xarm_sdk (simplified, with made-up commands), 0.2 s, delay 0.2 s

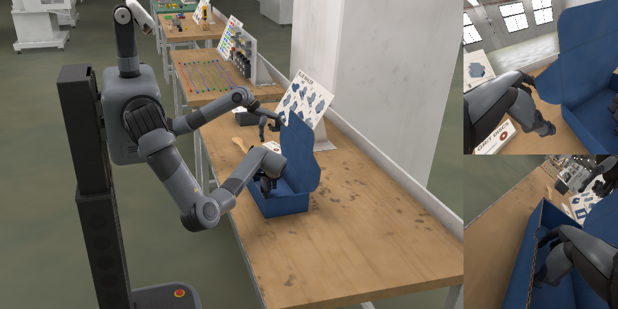R 494 -31 19, 1 1 -100, 24 97 1, 40, tips 17 8 123, 27 85 125, 6 44 75, -13 40 67. L 590 171 158, 4 -43 -90, -98 16 -13, 53, tips 17 1 123, 28 -93 125, 6 -44 75, -13 -40 67. Base. Camera 43 -1319 907, 21 86 -46, 97 -24 -1
right.set_servo_cartesian([494.3, -30.7, 19.0, 179.2, 0.5, 166.1])
right.set_gripper_position(357)
right.move_thumb(16.9, 7.7, 123.3)
right.move_index(27.0, 85.1, 125.3)
right.move_middle(5.6, 43.8, 75.1)
right.move_ring(-13.1, 40.4, 66.6)
left.set_servo_cartesian([589.8, 170.8, 157.6, -172.0, -24.8, -102.7])
left.set_gripper_position(466)
left.move_thumb(16.7, 0.6, 123.4)
left.move_index(27.8, -93.1, 125.3)
left.move_middle(5.6, -43.9, 74.8)
left.move_ring(-13.1, -40.4, 66.6)
base.move(0.0, 0.0, 0.0)

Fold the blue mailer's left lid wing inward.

right.set_servo_cartesian([493.3, -35.2, 6.9, 178.3, 0.1, 166.2])
right.set_gripper_position(425)
right.move_thumb(15.2, 0.0, 123.6)
right.move_index(26.7, 85.4, 125.3)
right.move_middle(5.6, 43.8, 75.2)
right.move_ring(-13.1, 40.4, 66.9)
left.set_servo_cartesian([589.4, 169.0, 156.4, -172.2, -24.7, -102.6])
left.set_gripper_position(460)
left.move_thumb(16.8, -0.2, 123.4)
left.move_index(27.9, -92.8, 125.2)
left.move_middle(5.6, -43.9, 74.7)
left.move_ring(-13.2, -40.4, 66.1)
